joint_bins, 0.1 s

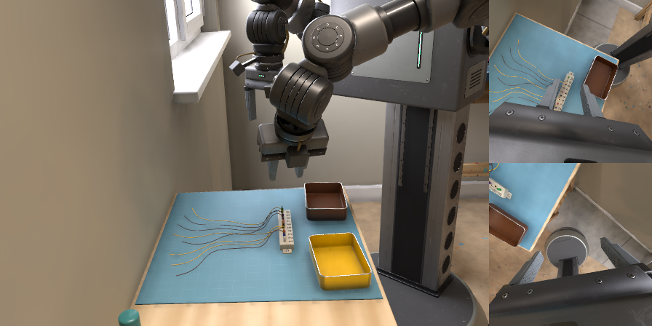R joints 125 19 -114 124 -63 21 -167, 433 -151 946, 0 0 -100, 0 -100 0, 110. L joints 110 6 -133 65 -31 63 45, 605 33 922, -33 -44 -84, -80 60 0, 40. Torso joints 631. Camera 1201 529 1265, -65 -66 -38, -69 72 -6

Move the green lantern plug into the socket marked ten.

128 128 128 128 128 128 128 255 128 128 128 128 128 128 128 94 128
